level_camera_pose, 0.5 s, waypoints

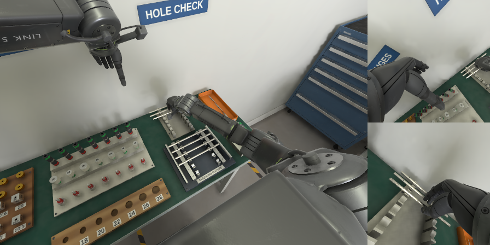R -59 602 551, -12 97 19, -48 -22 85, 13, tips 13 27 105, 20 52 105, 6 52 106, -9 34 55, -18 33 50. L -187 278 400, 0 100 0, 48 0 -88, 81, tips 13 10 103, 18 -89 104, 3 -90 105, -11 -90 102, -24 -88 86. Base. Head -29 52. Camera 1476, 0 79 62, 100 0 0
R485650388488597519452478585013t500500500i500500500m500500500r500500500l500500500 L453570350500600500548500412081t500500500i500500500m500500500r500500500l500500500 B500500500 E500500

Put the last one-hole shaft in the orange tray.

R485653388488597519452478585013l501500500
